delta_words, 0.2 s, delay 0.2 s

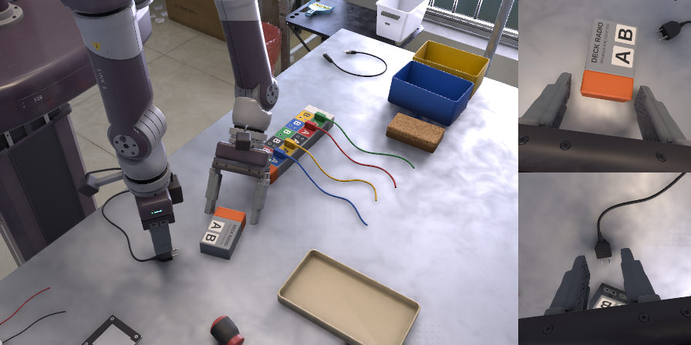R -162 667 554, 1 100 0, -34 1 94, 38. L -45 698 635, -20 75 -63, -95 0 30, 76. Camera 723, 0 69 73, 100 -1 0

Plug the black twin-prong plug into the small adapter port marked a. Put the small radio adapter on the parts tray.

R near 1 tipaway 0 L right 1 up 1 away 3 tipnear 4 tipleft 1
